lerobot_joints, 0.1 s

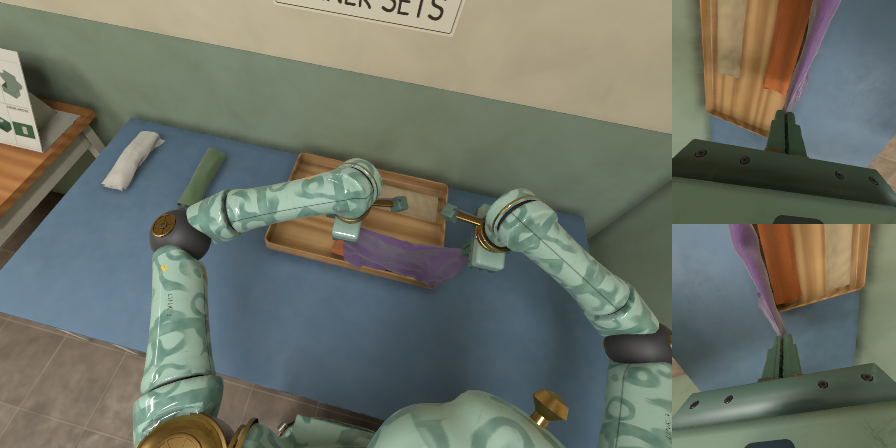R joints 89 28 -62 104 125 -141 32, 524 -120 269, 27 0 -96, 96 0 27, 2. L joints 97 33 -72 106 121 -125 24, 523 131 266, 29 -1 -96, -96 -1 -29, 2. Torso joints 288. Base. Camera 140 107 874, 53 7 -85, 22 -97 5
{"right_j1.pos": 89.4, "right_j2.pos": 27.5, "right_j3.pos": -61.8, "right_j4.pos": 104.1, "right_j5.pos": 125.4, "right_j6.pos": -141.2, "right_j7.pos": 32.5, "right_grip.pos": 2, "left_j1.pos": 97.0, "left_j2.pos": 33.0, "left_j3.pos": -72.3, "left_j4.pos": 106.2, "left_j5.pos": 120.7, "left_j6.pos": -125.4, "left_j7.pos": 23.9, "left_grip.pos": 2, "t1.pos": 288.2, "forward.pos": 0.0, "left.pos": 0.0, "turn_left.pos": 0.0}

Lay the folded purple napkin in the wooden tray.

{"right_j1.pos": 89.3, "right_j2.pos": 27.7, "right_j3.pos": -61.7, "right_j4.pos": 104.4, "right_j5.pos": 125.4, "right_j6.pos": -141.2, "right_j7.pos": 32.5, "right_grip.pos": 3, "left_j1.pos": 97.1, "left_j2.pos": 32.8, "left_j3.pos": -72.4, "left_j4.pos": 106.3, "left_j5.pos": 120.8, "left_j6.pos": -125.5, "left_j7.pos": 24.2, "left_grip.pos": 0, "t1.pos": 288.2, "forward.pos": 15.9, "left.pos": 19.8, "turn_left.pos": 0.1}
